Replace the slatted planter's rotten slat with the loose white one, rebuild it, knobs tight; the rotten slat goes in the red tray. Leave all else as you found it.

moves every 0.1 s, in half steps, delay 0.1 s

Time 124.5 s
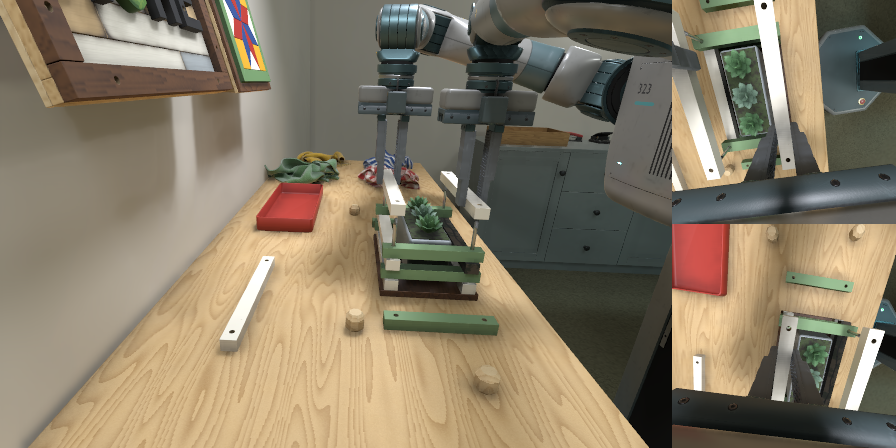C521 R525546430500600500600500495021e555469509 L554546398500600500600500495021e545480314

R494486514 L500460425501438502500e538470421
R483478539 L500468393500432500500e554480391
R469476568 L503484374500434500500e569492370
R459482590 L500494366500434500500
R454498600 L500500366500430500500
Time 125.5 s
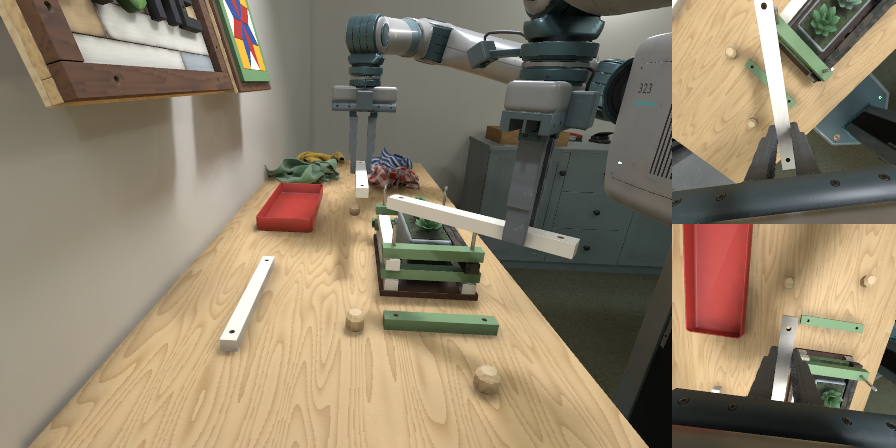C521 R512548455501600500600499495021e561475525 L554545354500600500561500579021e573482271

R491606524e491554505 L503626482498426501500
R495606516 L503626495498432501500
R499596509 L503612501501446502500e492552502
R501580504 L503588501501468502500e493544504
R503560501 L503562501
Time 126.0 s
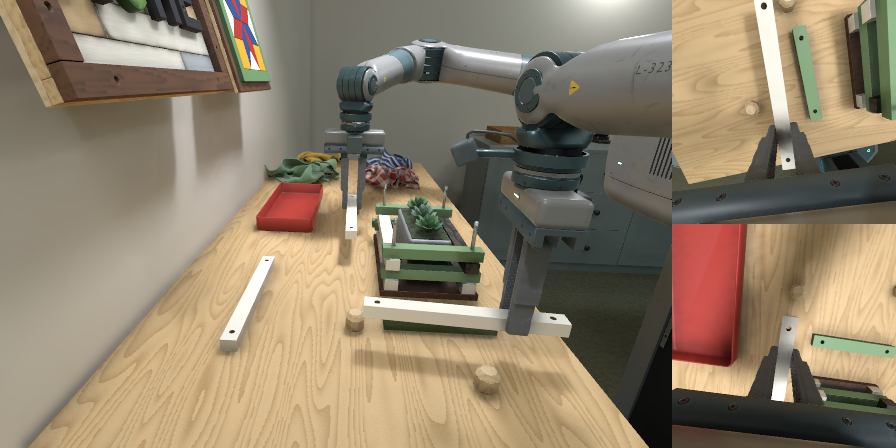C521 R509571461500600500600500495021e560486527 L554571348501600500510500599021e576495267

R502542499 L503542501
R502526499 L503526501
L503512501
R503504501
hold
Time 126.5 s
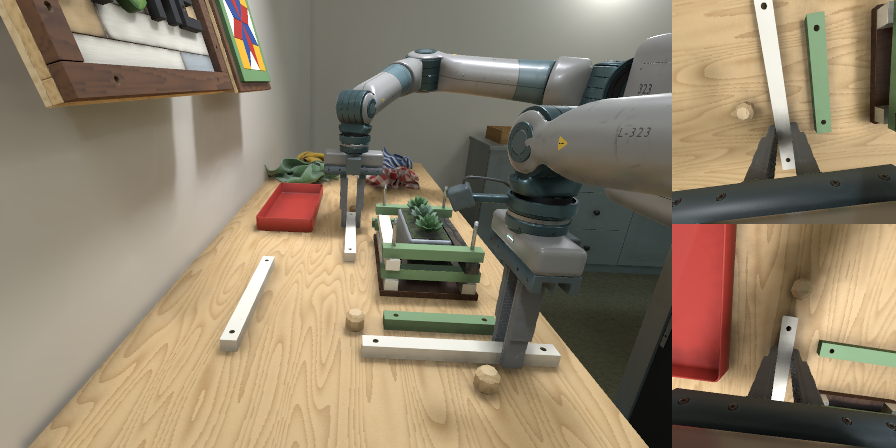C521 R509581461500600500600500495021e559492527 L554581348500600500504500600021e575500267

hold
hold
R503498501500500500519 L500500500500500500519
hold
hold
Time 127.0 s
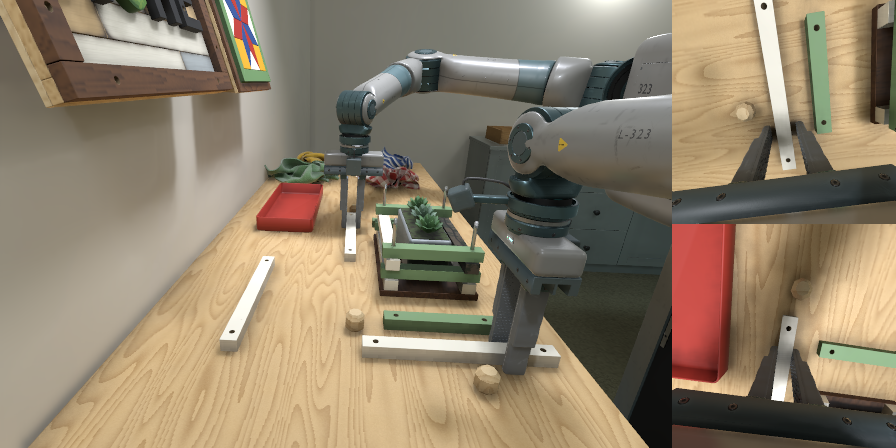C521 R510581461500600500600500495035e559492527 L554581348500600500504500600040e575500267

L503498501
R502494499 L503492501
R502470499 L503468501
R502442499500496500500 L501440502
R502416499500480500500 L499410504
R504404499500460500500 L498392507
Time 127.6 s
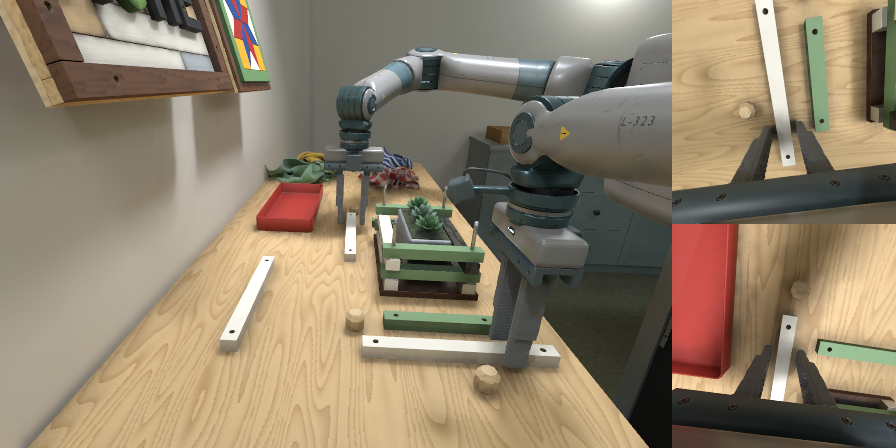C521 R510577461500600500600500496040e559490527 L554577348500600500504500600040e575498267

R507400496500444500500e508452498 L491384518e488432516
R510400493500434500500e507452496 L484386528
R517404486500424500500e506452494 L471396547
R523410478500416500500 L460410561
R530422470500408500500 L450432576
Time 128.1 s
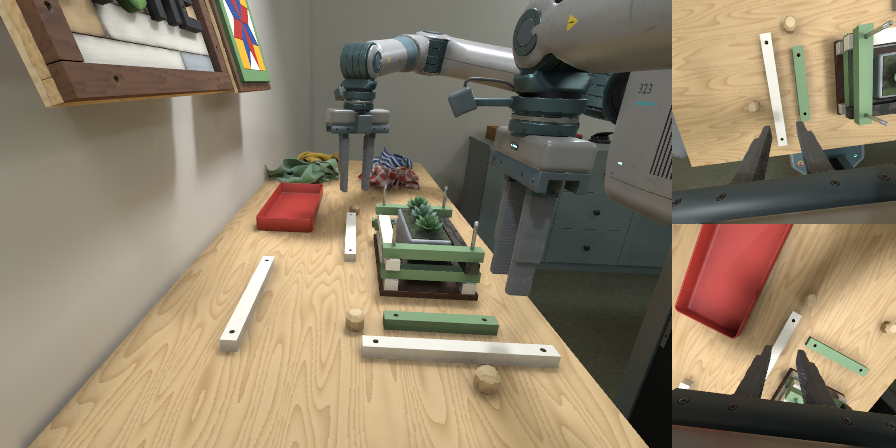C521 R511556460500600500593500536040e562479528 L551554353500600500504500600040e573485271

R539438463500406500500 L441452587
R548460454500410500500 L438474597
R556478445500416500500 L435488600
R560494437500422500500 L433498600
R560504437500428500500e479502467 L434504598
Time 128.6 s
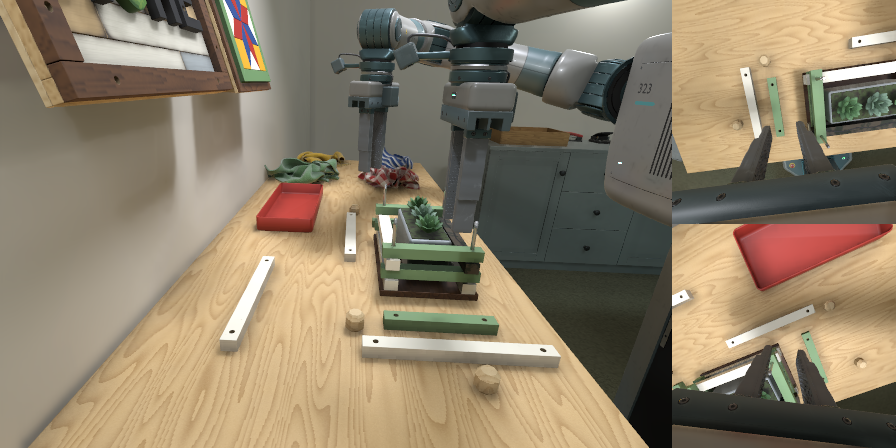C521 R519544451499600500551500586040e561475525 L538544371501600500504500600040e558478289

R550512451501436497500e482506474 L443512585
R534514468499446498500e486510481 L456518568
R518512484499464498500 L475516541
hold
R503500497500494500500
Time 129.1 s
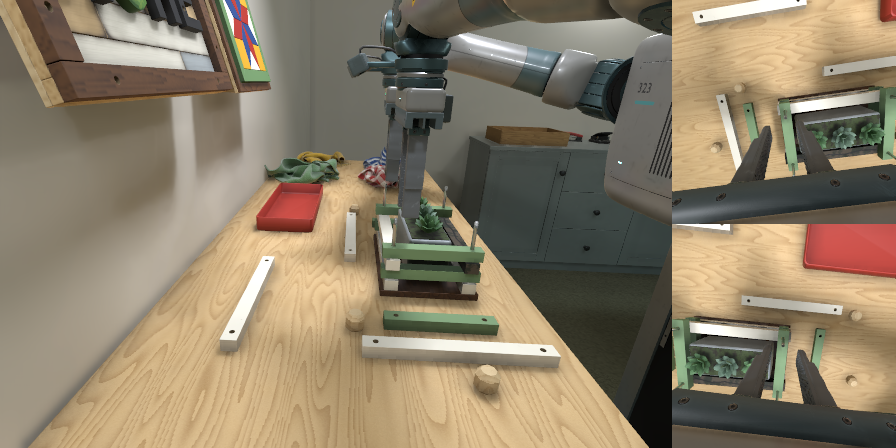C521 R528546442500600500507500600040e558476521 L526546388501600500504500600040e549479307

L502498499
hold
hold
R502526499500500500492 L502526499500502500492
R504554499 L504554499
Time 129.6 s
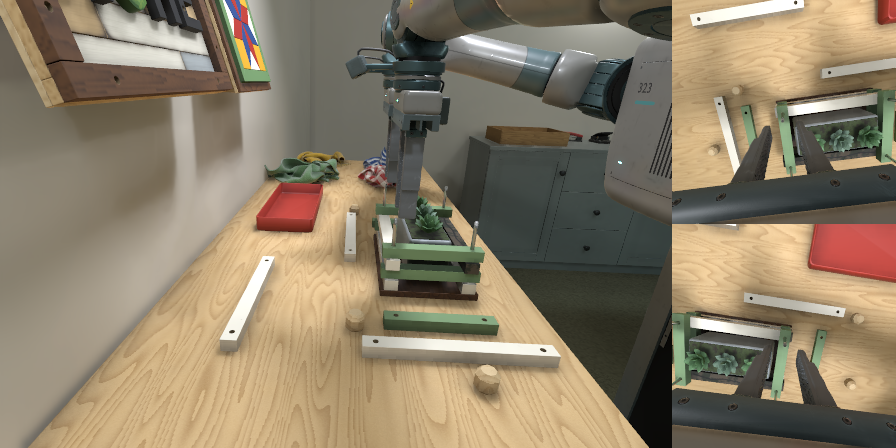C521 R528547441500600500505500600040e558476521 L526547389500600500504500600040e548479307

R504578499 L503578497e493544498
R502580499 L501580497e492544502
R502568499 L502568499e495538497
R502548499 L504548501
R504528499 L504526501
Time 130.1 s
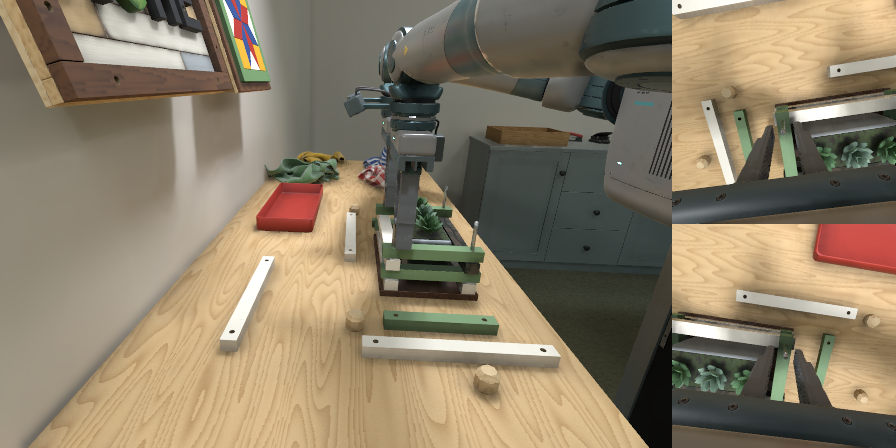C521 R528561441500600500505500600032e556484521 L526561389500600500505500600032e547487307

hold
L502502499
hold
hold
R503498501500500500480 L502498499500500500480
hold
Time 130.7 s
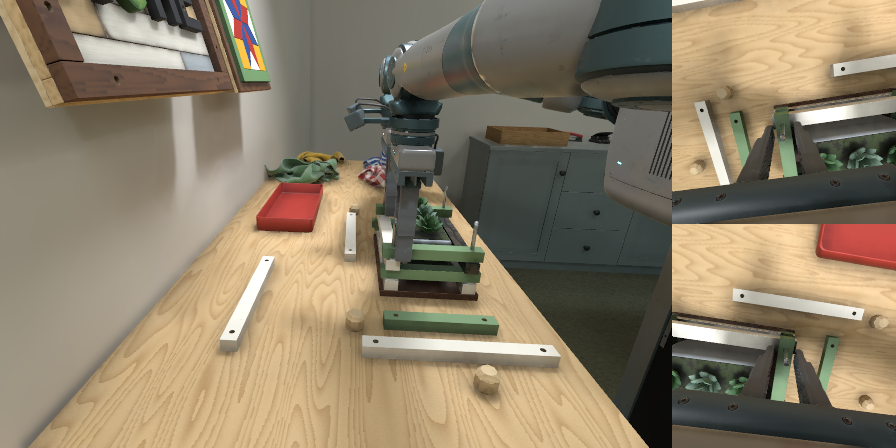C521 R529565441500600500505500600032e556486521 L526565389500600500505500600032e547489307

hold
hold
R502488499 L502488499
R502470499 L502472499
R502454499 L502454499
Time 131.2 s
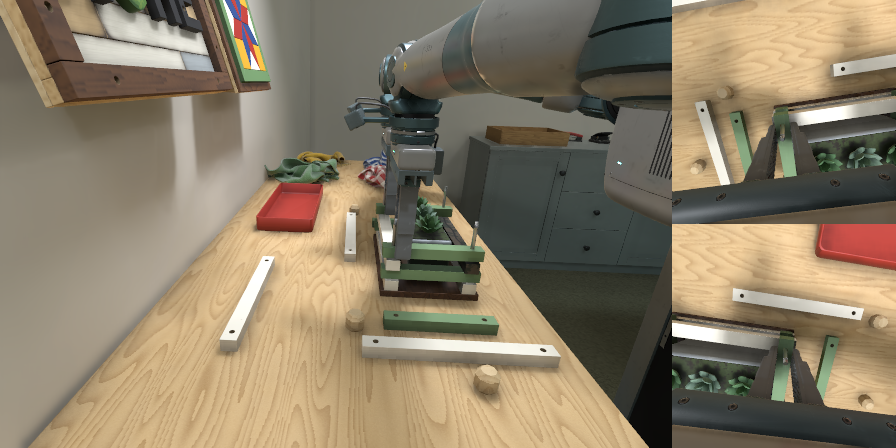C521 R529564441500600500505500600021e556486521 L526564388500600500505500600021e547489307

R502446499 L503446501
R502442499e506466498 L503442501
R502444499 L502444499
R502444499 L502444499
R502446499 L502444499
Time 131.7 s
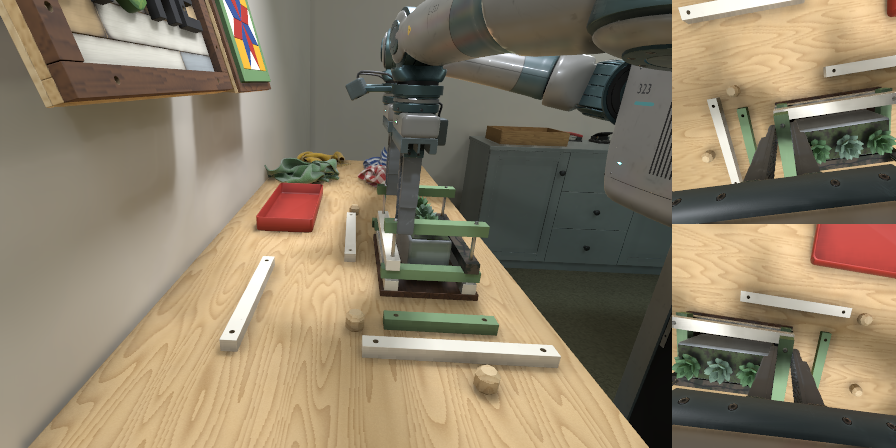C521 R529553441500600500505500600021e557480521 L526553389500600500505500600021e548483307

R503456501 L502456499
R503474501 L502472499
R502488499
hold
hold
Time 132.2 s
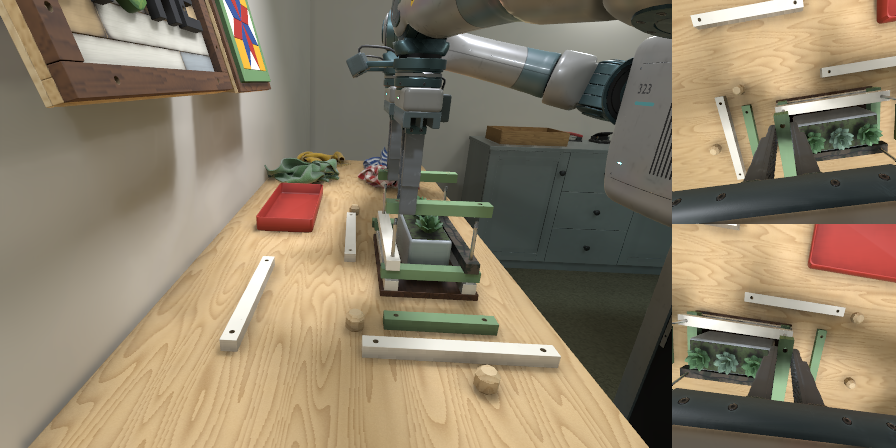C521 R529546441500600500505500600021e558476521 L526546388500600500505500600021e549479307

hold
R505486530 L474486491
R506476561 L446476481e501492502
R506474594 L414474472e499494504
R508484613 L400484468e495504510
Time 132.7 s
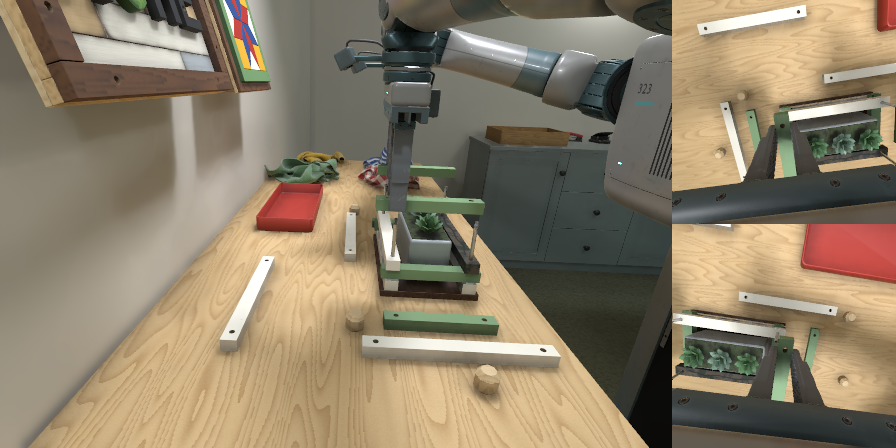C521 R529544447500600500504500600021e560475524 L520544386501600500505500600021e549478307

R508502621 L391502465e491516513
R509520618 L393522464e487524519
R510546606 L404550467
R508572587 L420576470
R506596565e532554542 L441598478
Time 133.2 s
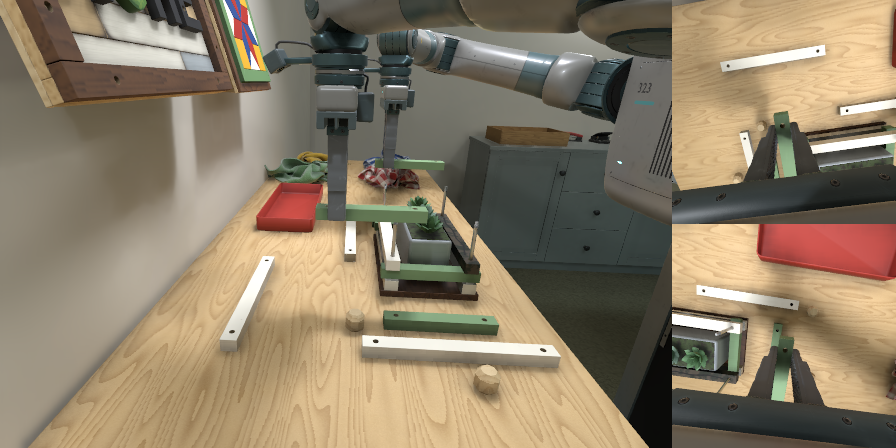C521 R530547472500600500505500600021e574479543 L498547379501600500505500600021e547481309

R505610544e519556528 L460610485
R504612526e507556515 L476614491
R504608513e500552508 L490610495
R503592503 L497594497
R503574501 L499574498
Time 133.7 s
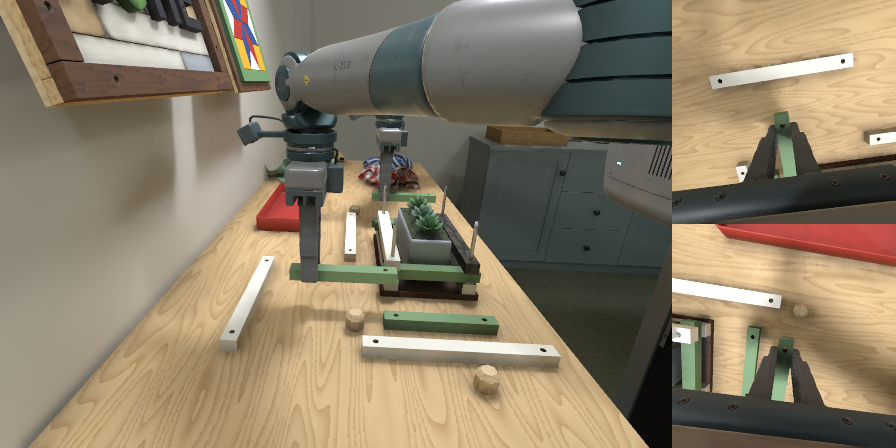C521 R531571480501600500504500600021e578491549 L490571377501600500505500600021e544494311

R502550499 L502552499
R502534499 L504536499
R501520497 L504518499
R501508497
hold
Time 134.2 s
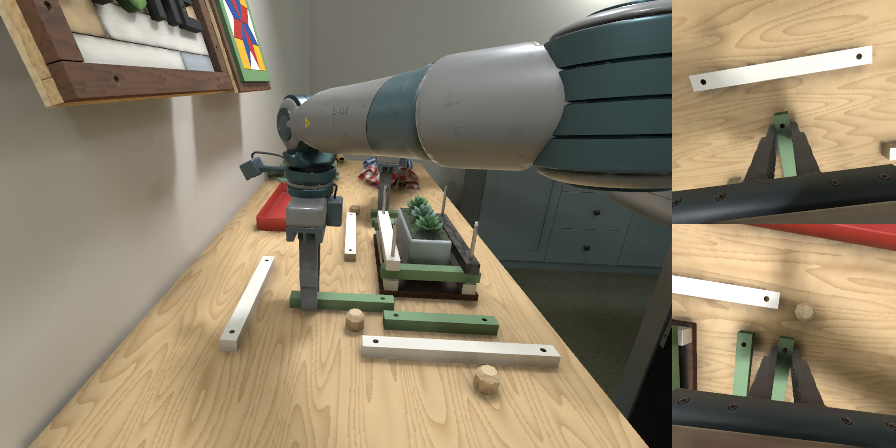C521 R531581480500600500505500600021e578497549 L490581377500600500505500600021e544501312

hold
R502498499500500500519 L502498499500500500519
hold
hold
hold
R501492497 L502494499e497494505
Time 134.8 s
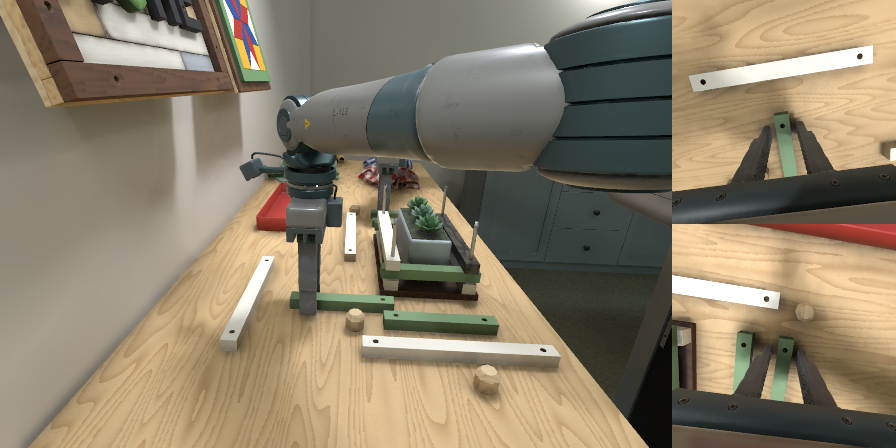C521 R531581480501600500504500600040e577497549 L490581377500600500505500600040e544501312

R501468497 L502470499e499482504
R501438497501506502500e496484495 L502444499501504502500e501470502
R504404492501530502500e504456499 L499440498501524502500e498472501
R509386487500560500500e501444496 L495454497500546500500e500480508
R515376468500584500500e493432485 L489470497500562500500
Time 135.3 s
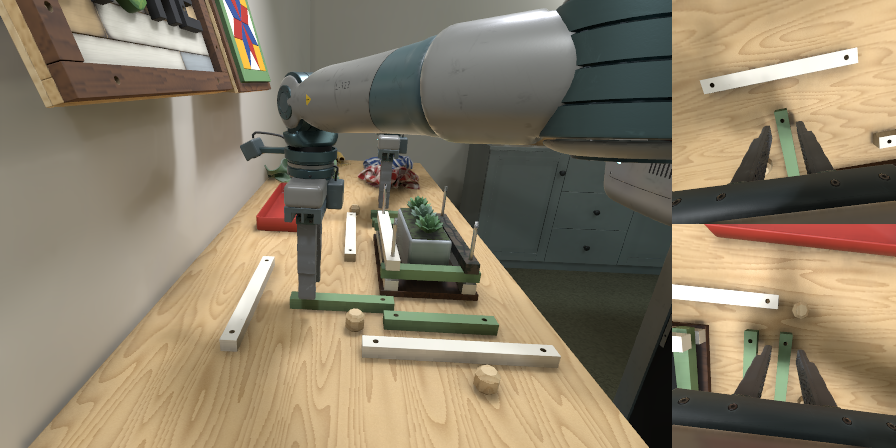C521 R531570479500600500514500599040e578494549 L490573377500600500513500599040e544497311

R519382448500596500500e480434470 L480476498500570500500
R529398424500600500500e467438456 L472482498500572500500
R536416405500600500500e460436445 L463486497500572500500
R542440391499596498500e452440433 L453490498500572500500
R545456381499590498500 L447494498500570500500
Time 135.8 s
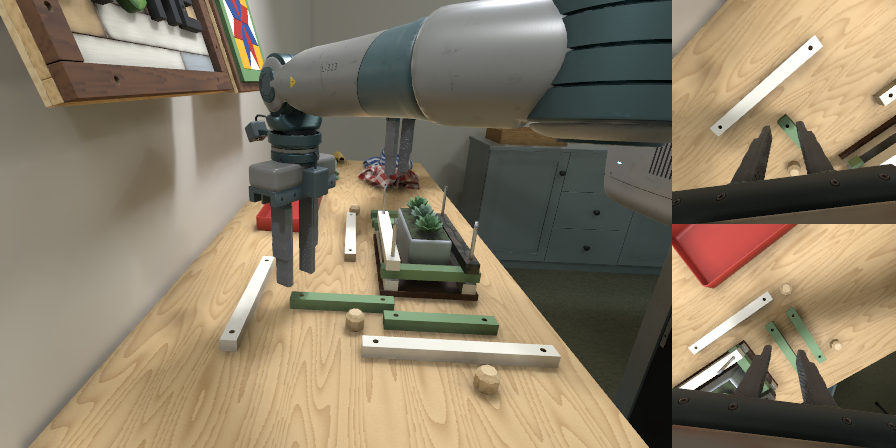C521 R536548466499600500575500566040e574479543 L484569376500600500561500580040e543495314

R548476376499578498500 L441496497500570500500
R547486374498568501500 L441500497501572502500
R549496374498560501500 L447502498501572502500
R549498374498554501500e445468391 L456506499501572502500
R549502374500546500500e447470384 L468508499501568502500
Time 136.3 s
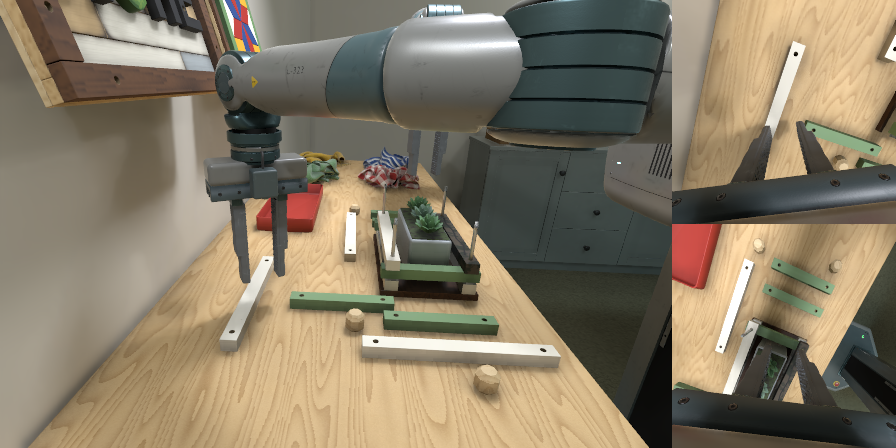C521 R546544439500600501599500517040e563469524 L472569376501600500593499538040e540497324

R548504376498538501500e455472382 L479510498499562503500
R543512388497524499500e461486393 L489508499499552503500
R535516410497512499500 L496506499499540503500
R523514445 L498502501501524502500
hold
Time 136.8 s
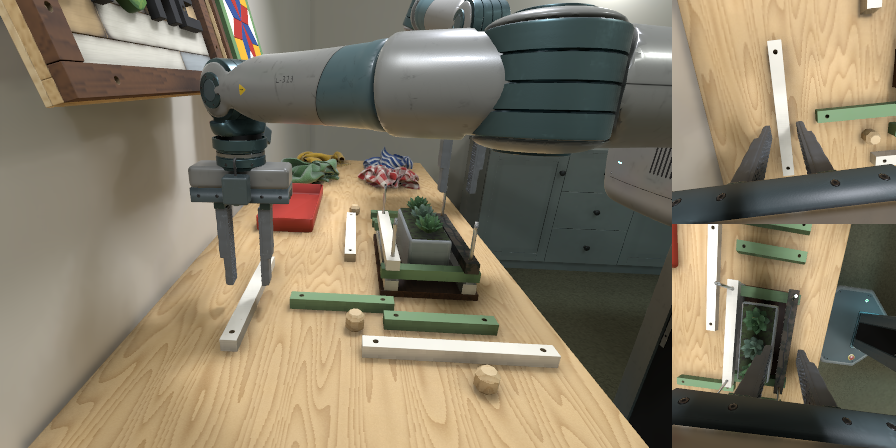C521 R555546415500600501600500495040e553463500 L468571376500600500600500498040e539499329

hold
hold
hold
R502498499
R502516499500500500487 L503502501
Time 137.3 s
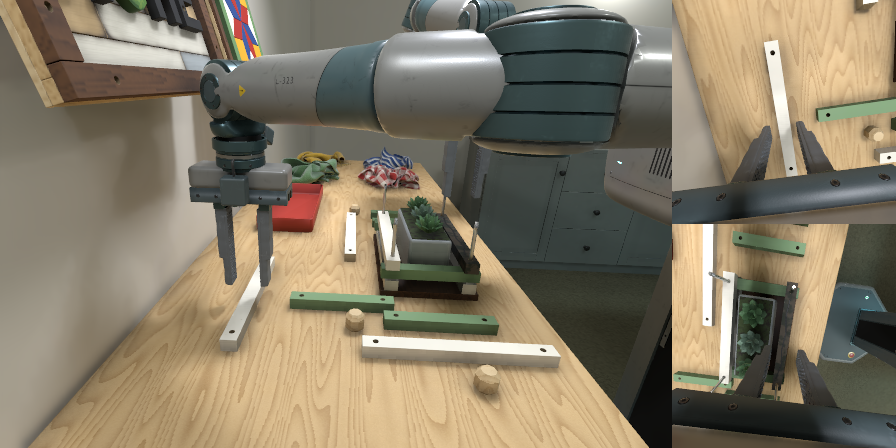C521 R555547414500600500600500495040e552463497 L467571376500600500600500495040e539499329

R500548500 L503510503
R501580502 L503524503
R501598502 L503540503
R503594501 L503546501
R502576499 L503538501
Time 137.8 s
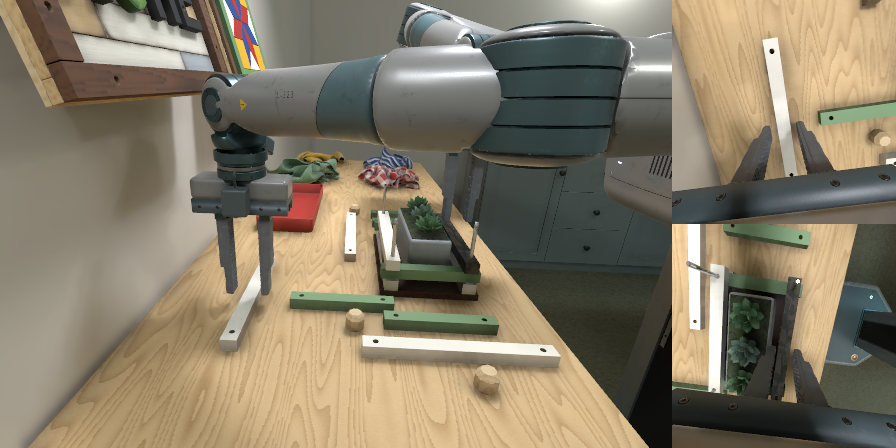C521 R555560414501600500600499495027e549470496 L467577376500600500600500495040e539502330

R503550501e492530494 L503524501
R504524499e496514495 Le498506513
R503508501
hold
hold
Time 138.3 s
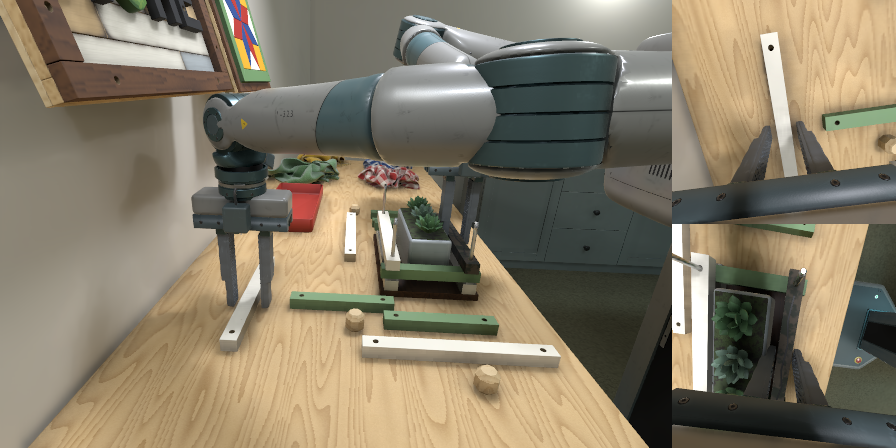C521 R555569414500600500600500495027e547477494 L467581376500600500600500495040e539504330

hold
R502498499501500502485 L504498499500500500472
L504498499
hold
hold
R503496501 L503496501
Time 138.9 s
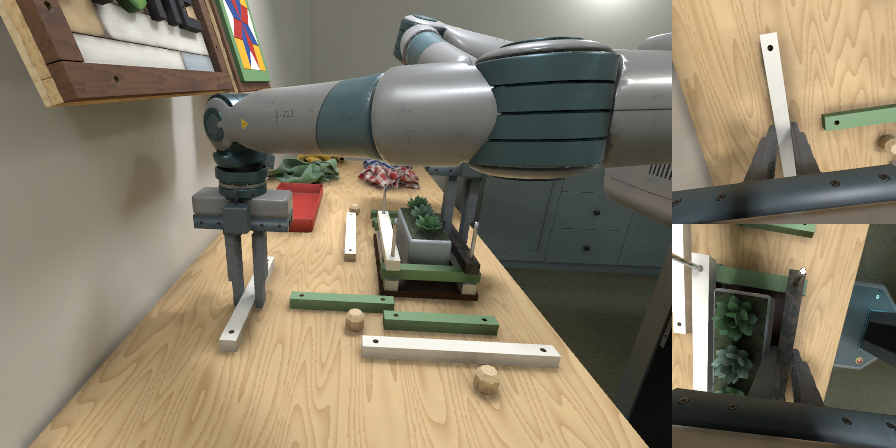C521 R555569414500600500600500495021e547477494 L467581376500600500600500495021e539504330

R503480501 L503486501
R502462499 L503472501
R502450499 L502454499
R503446501 L502444499
R503444501 L502442499
